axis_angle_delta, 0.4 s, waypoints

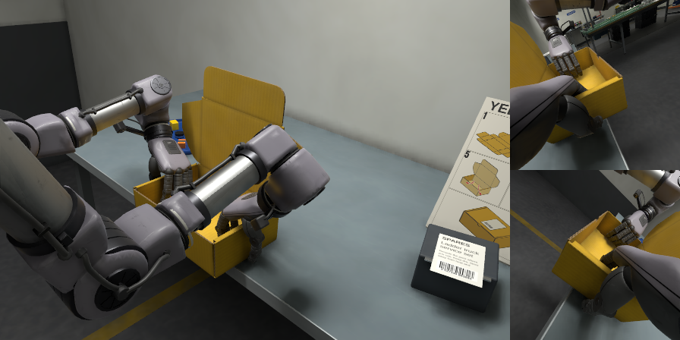R 476 -116 816, 2 4 -100, -5 100 4, 46, tips 15 16 124, 23 77 125, 5 78 125, -14 78 121, -35 78 110. L 462 120 820, -26 -7 -96, 1 100 -7, 4, tips 16 -41 122, 22 -60 125, 5 -60 124, -12 -61 121, -31 -62 109. Base. Camera 32 -557 1317, 65 60 -47, 69 -72 4

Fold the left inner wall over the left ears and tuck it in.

right position: -0.5 -0.1 -1.5; rotation: -0.98 0.00 -0.22 1.5; gripper: 5.0; thumb: -0.1 -0.2 0.0; index: 0.0 0.3 0.1; middle: 0.0 0.0 0.1; ring: 0.0 0.0 0.0; little: 0.0 0.0 0.0
left position: -1.0 0.2 -1.7; rotation: 0.13 0.99 0.01 2.6; gripper: 0.0; thumb: 0.0 -1.2 -0.4; index: 0.0 1.0 -0.3; middle: 0.0 0.5 -0.1; ring: 0.0 0.0 0.0; little: -0.4 0.1 0.0
base: 0.0 0.0 0.0
